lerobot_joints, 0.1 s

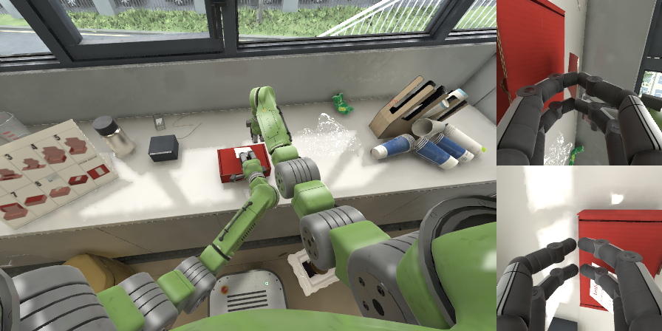R joints -7 34 27 38 145 106 -30, 697 -125 144, 21 1 -98, -98 -5 -21, 0, tips 18 -10 143, 18 6 145, -18 8 144, -18 -9 144. L joints -47 7 6 85 98 73 48, 587 -58 158, 93 15 -35, 34 5 94, 0, tips 19 2 145, 18 -7 145, -18 -10 144, -18 0 143. Torso joints 777. Base. Head -7 56. Camera 105 -10 812, 55 -7 -83, -13 -99 0
{"right_j1.pos": -7.2, "right_j2.pos": 34.3, "right_j3.pos": 27.1, "right_j4.pos": 38.3, "right_j5.pos": 145.2, "right_j6.pos": 106.3, "right_j7.pos": -29.6, "right_grip.pos": 0, "right_thumb_x.pos": 18.4, "right_thumb_y.pos": -10.2, "right_thumb_z.pos": 143.1, "right_index_x.pos": 18.4, "right_index_y.pos": 6.2, "right_index_z.pos": 144.8, "right_middle_x.pos": -18.4, "right_middle_y.pos": 7.7, "right_middle_z.pos": 143.7, "right_ring_x.pos": -18.4, "right_ring_y.pos": -9.0, "right_ring_z.pos": 143.6, "left_j1.pos": -47.1, "left_j2.pos": 6.6, "left_j3.pos": 6.2, "left_j4.pos": 85.0, "left_j5.pos": 97.7, "left_j6.pos": 72.7, "left_j7.pos": 48.5, "left_grip.pos": 0, "left_thumb_x.pos": 18.6, "left_thumb_y.pos": 2.3, "left_thumb_z.pos": 145.0, "left_index_x.pos": 18.4, "left_index_y.pos": -6.9, "left_index_z.pos": 144.9, "left_middle_x.pos": -18.4, "left_middle_y.pos": -10.0, "left_middle_z.pos": 144.5, "left_ring_x.pos": -18.4, "left_ring_y.pos": -0.3, "left_ring_z.pos": 143.4, "t1.pos": 777.3, "forward.pos": 0.0, "left.pos": 0.0, "turn_left.pos": 0.0, "pan.pos": -7.2, "tilt.pos": 56.1}

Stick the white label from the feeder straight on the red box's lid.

{"right_j1.pos": -7.2, "right_j2.pos": 34.3, "right_j3.pos": 27.1, "right_j4.pos": 38.3, "right_j5.pos": 145.3, "right_j6.pos": 106.3, "right_j7.pos": -29.6, "right_grip.pos": 0, "right_thumb_x.pos": 18.4, "right_thumb_y.pos": -1.2, "right_thumb_z.pos": 140.1, "right_index_x.pos": 18.4, "right_index_y.pos": -5.8, "right_index_z.pos": 138.8, "right_middle_x.pos": -18.4, "right_middle_y.pos": -3.3, "right_middle_z.pos": 138.7, "right_ring_x.pos": -18.4, "right_ring_y.pos": 3.0, "right_ring_z.pos": 138.6, "left_j1.pos": -47.1, "left_j2.pos": 6.6, "left_j3.pos": 6.2, "left_j4.pos": 85.0, "left_j5.pos": 97.7, "left_j6.pos": 72.7, "left_j7.pos": 48.5, "left_grip.pos": 0, "left_thumb_x.pos": 18.7, "left_thumb_y.pos": -28.8, "left_thumb_z.pos": 121.6, "left_index_x.pos": 18.4, "left_index_y.pos": 38.1, "left_index_z.pos": 102.9, "left_middle_x.pos": -18.4, "left_middle_y.pos": 25.9, "left_middle_z.pos": 122.1, "left_ring_x.pos": -18.4, "left_ring_y.pos": -34.3, "left_ring_z.pos": 116.4, "t1.pos": 777.3, "forward.pos": 0.0, "left.pos": 0.0, "turn_left.pos": 0.0, "pan.pos": -7.2, "tilt.pos": 56.1}
